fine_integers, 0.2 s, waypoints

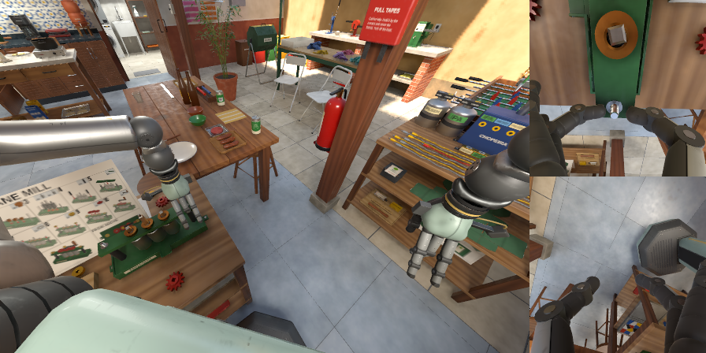R 415 -317 232, 1 0 -100, -99 17 0, 46, tips 0 -33 145, 23 100 131, 0 30 147, -23 101 131. L 440 386 132, 0 0 -100, 70 72 1, 23, tips 0 19 128, 23 -95 135, 0 -22 131, -23 -95 136. Base. Camera 133 18 676, 68 15 -72, 22 -98 0
41543,-31714,23159,-20245,23932,-2,4551,0,-3271,14506,2303,10042,13116,0,3050,14654,-2303,10084,13081,44001,38635,13207,11807,29090,75,2282,0,1891,12821,2303,-9462,13522,0,-2162,13080,-2303,-9484,13550,0,0,0

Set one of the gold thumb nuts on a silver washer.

41540,-31702,23163,-20244,23929,0,4585,0,-3293,14510,2303,10306,12857,0,3061,14647,-2303,10345,12827,44012,38635,13721,11805,29089,76,2193,0,2064,12929,2303,-10163,12974,0,-1862,13080,-2303,-10145,12989,-1,1,-2
